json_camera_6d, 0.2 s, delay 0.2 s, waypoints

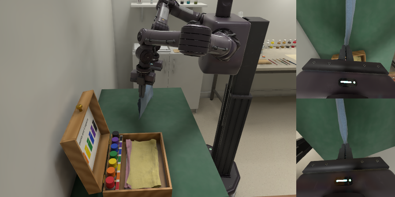R 15 -106 1173, -7 85 52, -96 -19 19, 2. L -32 -18 1022, -8 86 51, 96 20 -19, 2. Base. Camera 681, 1 -87 -50
{"right": {"position": [0.015, -0.106, 1.173], "rotation": [-0.262, 0.483, -0.835, -0.962, -0.195, 0.189], "gripper": 0.002}, "left": {"position": [-0.032, -0.018, 1.022], "rotation": [0.260, -0.479, 0.838, 0.963, 0.196, -0.186], "gripper": 0.002}, "base": [0.000, 0.000, 0.000]}

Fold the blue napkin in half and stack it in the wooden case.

{"right": {"position": [0.014, -0.106, 1.173], "rotation": [-0.249, 0.484, -0.839, -0.966, -0.189, 0.178], "gripper": 0.004}, "left": {"position": [-0.032, -0.018, 1.023], "rotation": [0.249, -0.486, 0.838, 0.966, 0.192, -0.176], "gripper": 0.003}, "base": [0.000, 0.000, 0.000]}
